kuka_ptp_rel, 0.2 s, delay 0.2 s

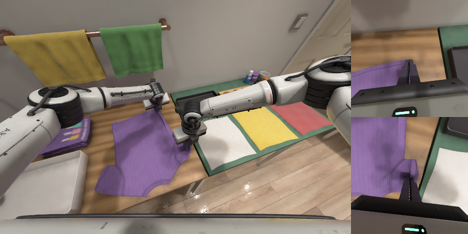R joints 92 17 -119 100 -93 62 61, 404 -57 799, 0 0 -100, 38 -92 1, 3. L joints 79 11 -105 59 59 -61 -96, 664 119 799, 45 14 -88, 37 -93 4, 5. Torso joints 373. Base. Head 0 50. Camera 147 0 1338, 64 0 -77, 0 -100 0

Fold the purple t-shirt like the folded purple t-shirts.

R: PTP_REL {A1 1.04, A2 -1.05, A3 1.49, A4 -0.06, A5 2.06, A6 1.71, A7 0.20}
R: GRIP(0.0)
L: PTP_REL {A1 0.58, A2 1.81, A3 0.48, A4 2.23, A5 0.26, A6 0.03, A7 0.18}
L: GRIP(6.0)
